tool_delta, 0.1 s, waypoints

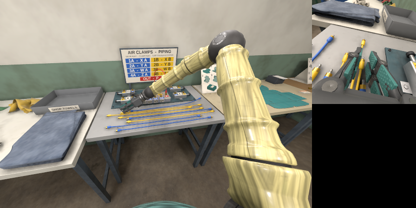R -237 464 614, -85 48 -21, -18 10 98, 20. Base. Head -18 34. Camera 509, 0 57 82, 100 0 0

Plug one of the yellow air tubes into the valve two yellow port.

R495501516504500508500 B500500499 E504501
